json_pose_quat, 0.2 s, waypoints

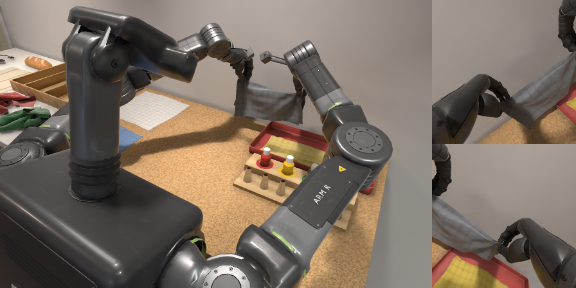R 774 -78 991, 29 2 -96, 96 7 29, 0, tips 16 42 123, 23 57 125, 6 57 125, -11 43 56, -22 42 51. L 776 125 990, 28 -2 -96, -96 7 -28, 0, tips 17 -46 122, 23 -58 125, 7 -56 124, -10 -43 56, -22 -42 51. Base. Camera -100 -305 1380, 71 43 -56, 54 -84 3
{"right": {"position": [0.774, -0.078, 0.991], "rotation": [0.098, 0.675, 0.723, 0.107], "gripper": 0.000, "thumb": [0.016, 0.042, 0.123], "index": [0.023, 0.057, 0.125], "middle": [0.006, 0.057, 0.125], "ring": [-0.011, 0.043, 0.056], "little": [-0.022, 0.042, 0.051]}, "left": {"position": [0.776, 0.125, 0.990], "rotation": [0.098, -0.673, 0.726, -0.103], "gripper": 0.000, "thumb": [0.017, -0.046, 0.122], "index": [0.023, -0.058, 0.125], "middle": [0.007, -0.056, 0.124], "ring": [-0.010, -0.043, 0.056], "little": [-0.022, -0.042, 0.051]}, "base": [0.000, 0.000, 0.000]}

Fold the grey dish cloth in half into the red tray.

{"right": {"position": [0.789, -0.141, 0.989], "rotation": [0.120, 0.672, 0.720, 0.127], "thumb": [0.017, 0.053, 0.118], "index": [0.022, 0.050, 0.122], "middle": [0.006, 0.049, 0.121], "little": [-0.021, 0.041, 0.052]}, "left": {"position": [0.791, 0.063, 0.989], "rotation": [0.120, -0.669, 0.722, -0.126], "thumb": [0.017, -0.055, 0.119], "index": [0.022, -0.051, 0.122], "middle": [0.006, -0.050, 0.121], "ring": [-0.011, -0.043, 0.056], "little": [-0.021, -0.041, 0.052]}, "base": [0.000, 0.000, 0.001]}
